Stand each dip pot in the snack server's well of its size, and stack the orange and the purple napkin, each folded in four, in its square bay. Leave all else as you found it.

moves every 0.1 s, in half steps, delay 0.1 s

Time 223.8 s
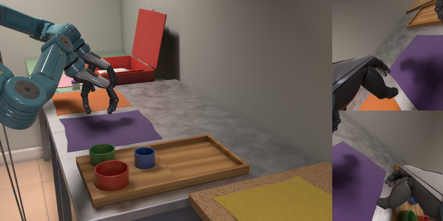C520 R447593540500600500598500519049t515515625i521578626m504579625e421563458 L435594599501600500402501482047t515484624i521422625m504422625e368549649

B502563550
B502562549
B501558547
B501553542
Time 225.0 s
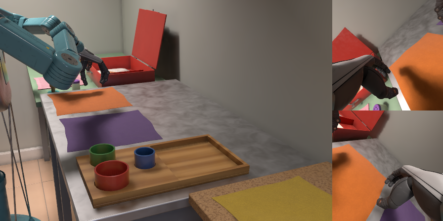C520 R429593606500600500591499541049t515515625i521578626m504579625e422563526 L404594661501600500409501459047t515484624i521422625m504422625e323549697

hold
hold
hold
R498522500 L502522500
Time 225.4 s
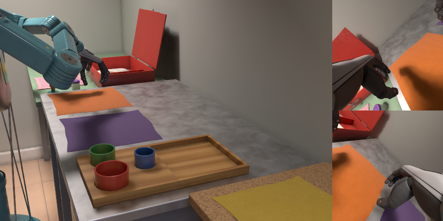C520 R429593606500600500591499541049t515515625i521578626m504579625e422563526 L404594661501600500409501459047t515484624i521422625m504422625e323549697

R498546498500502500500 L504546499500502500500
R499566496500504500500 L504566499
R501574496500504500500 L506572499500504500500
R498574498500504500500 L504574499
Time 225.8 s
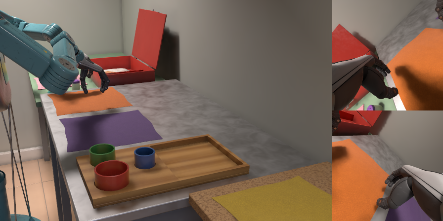C520 R429606606500600500592500539049t515515625i521578626m504579625e418568524 L405606661500600500408500461047t515484624i521422625m504422625e322554695

R498568500e485518493 L502566498
R498554500 L500552500
R500536498 L500536500
R500518500 L500518500
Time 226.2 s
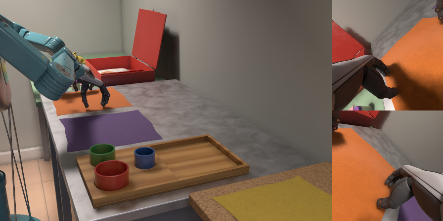C520 R429618605500600500592500538049t515515625i521578626m504579625e416571523 L406618661500600500408500461047t515484624i521422625m504422625e322559692

hold
Rt500501500 L500502500
hold
Lt501500500
R500506498 L500504500
Rt501503500i500497500m500498500 L500506500t501497500i500502500m500502500
Rt501505500i500494500m500495500 Lt500495500i500505500m500504500
hold
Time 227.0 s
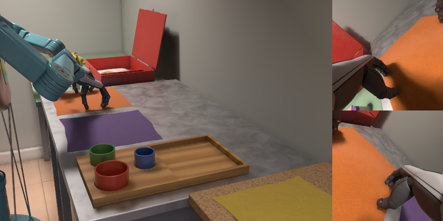C520 R429618606500600501592500538047t515515624i521577626m504578625e416571523 L406618661501600500408501461047t515484624i521423625m504423625e322559692

Rt500505500i500494500m500495500 Li500504500m500504500
Rt500505500i500494500m500495500 Lt501496500i500504500m500504500
Ri500494500 Lt501496500i500504500m500504500
Rt500505500i500494500m500495500 Li500504500m500504500
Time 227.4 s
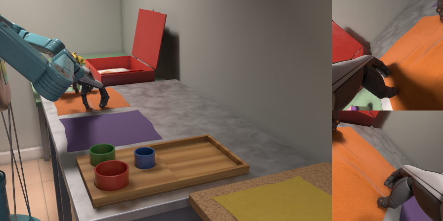C520 R429618606500600501592500538035t515520625i521569626m505571625e416571523 L406618661500600500408500461038t514482624i521429625m504429625e322559692

Rt500505500i500494500m500496500 Lt501495500i500504500m500504500
Rt500505500i500494500m500496500 Li500504500m500504500
Rt500505500i500494500m500495500 Lt501495500i500504500m500504500
Rt500505500i500494500 Lt501495500i500504500m500504500
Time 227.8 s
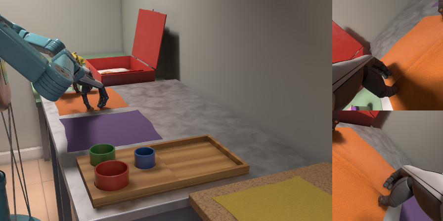C520 R429618606500600501592500538026t515523625i521563626m505566625e416571523 L406618661500600500408500462032t515480624i521433625m504433625e322559692

Rt500506500i500494500m500495500 Lt500495500i500504500m500504500
Rt500506500m500495500 Lt500495500i500504500m500504500
Rt500506500 Lt500494500i500504500m500504500
Rt500506500m500495500 Lt501494500i500504500m500504500
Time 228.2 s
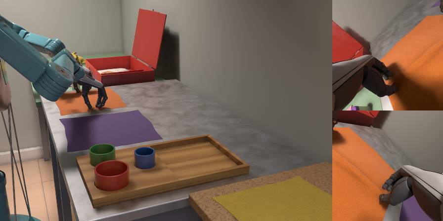C520 R429618606500600501592499538013t515530625i521556626m505560625e416571522 L406618661500600500408500462023t515477625i521438625m505438625e322559692

Rt500506500 Lt501493500i500504501m500504501
Rt500506500 Lt501493499i500504500m500504500
Rt501507498i500494498m500498499 Lt500493500
Rt502517494i499486495m500495498 Lt500494500
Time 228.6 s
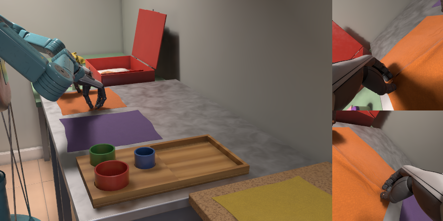C520 R429618606500600501592500538004t515537624i521555625m505556625e416571522 L406618661501600500408501461012t515470624i521443625m505443625e322559692

Rt502519492i499484494m500493497 Li500501500
Rt502513495i499489496m500496498 Lt500494499
Rt501510496i499492497m500498499 Lt501492498i500504499m500502500
Rt501507498i499494498m500499500 Lt502481494i499511496m500506498
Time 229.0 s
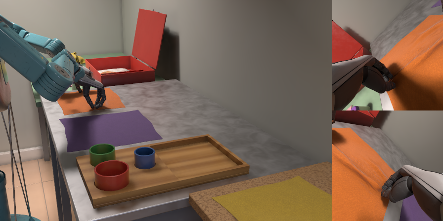C520 R429618606500600501592499538000t515538623i521551625m505553624e415571522 L406618661500600500408500462007t515466624i521444625m505444625e322559692

Rt501505499i500496499m500500501 Lt503473489i499517493m500509496
Rt501503499i500497499 Lt502479491i499513494
R500504498t500502499 Lt502482493i499512495m500505498
R500502500t500502500i500498500 L498502500t501485494i498510496m500503499
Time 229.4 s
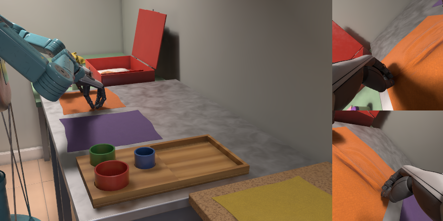C520 R429618606501600501592499538000t515538624i521551625m504554625e416571522 L406618661501600500408501461000t516461623i522447624m504448624e322559692

Rt500501500m500501500 L498500500t500488496i499508497e502492502
R502498500t501504499i500497499m499500500 L500498502t501486495i498510496
R506484501t502514495i499490496m500496498 L507484504t502476490i498516493m500506497
R513468507t503525489i498483492m500492496 L516468503t503471486i498520490m501508496
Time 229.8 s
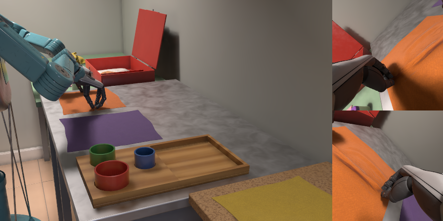C520 R429618606500600500592500538000t515537624i521551625m504554625e416571523 L406618661500600500408500461000t516461623i521447625m504448624e322558692

R522450513t504531485i497478489m501490495 L523450505i499521490m501508496
R524442513 L527440508t504471485m501508496
R524442513t504530485 L527442508
R518454512t504530485 L522454505i497522489
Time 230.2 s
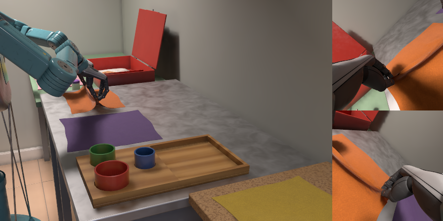C520 R434605608500600500592500538000t515540623i522551626m505551623e419567526 L411606663500600500408501461000t518460623i522446625m505450623e327554693

R511474506t504531485i497477488m500492496 L512474503t502470485
L504490501
R500500500
hold
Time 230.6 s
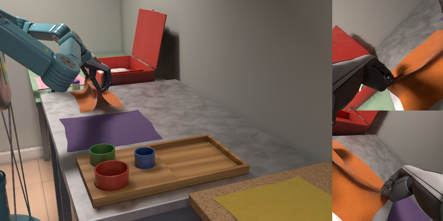C520 R435602609500600500592500538000t515540624i521551626m504550623e420565527 L413602663500600500408500461000t517460623i522447625m505451623e328552694

Ri497476488m501492496
R500500500
R502498500 L502498500
R513484507t504532484e513486507 L513486507
R528470512 L528472512
R543458517 L541458517e531474500
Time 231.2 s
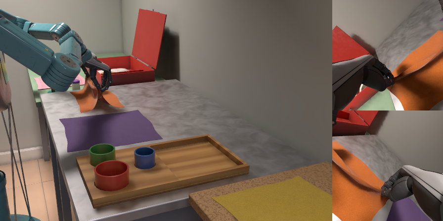C520 R437600610501600500592499538000t515540624i522551626m504550624e422563528 L415600664501600500408501461000t517460623i522447625m505451623e330551694

R553450521 L551450521
R558450525 L558450525
R562456526 L564456528
R568464527 L569464529
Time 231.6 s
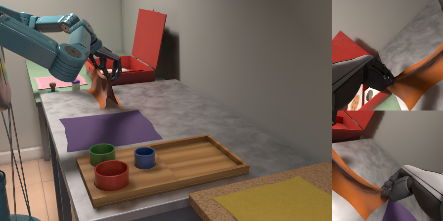C520 R450589616500600500592500538000t515540624i522551626m504550624e426556534 L428589670500600500408500461000t517459623i523447625m505451623e339545692

R571472530 L571472530
R575478530 L573478530
R573482530 L573482530
R568486527 L568486527
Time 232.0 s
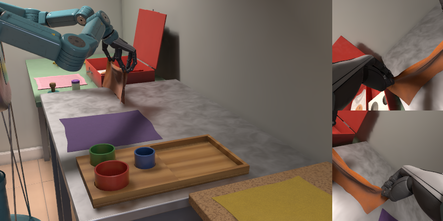C520 R464584621500600500592500538000t515540624i522551626m504550624e428550542 L442584675500600500408500462000t517459623i523447625m505451623e351541686

R558488525 L558488525
R545490520 L543492519
R528494512 L528494512
R504504501e502496498 L504504501e502494500
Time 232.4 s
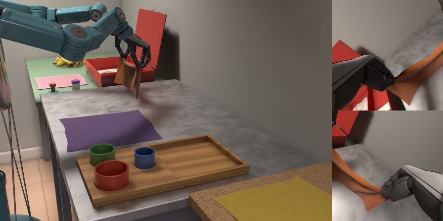C520 R476581626500600500592500538000t515540624i522551626m504550624e428545549 L454582680500600500408500462000t517459623i523447625m505451623e358538679

R479514491e502510482 L481512492
R459522483e500524469 L460522485
R448528477 L445528478
R440530475 L438532474
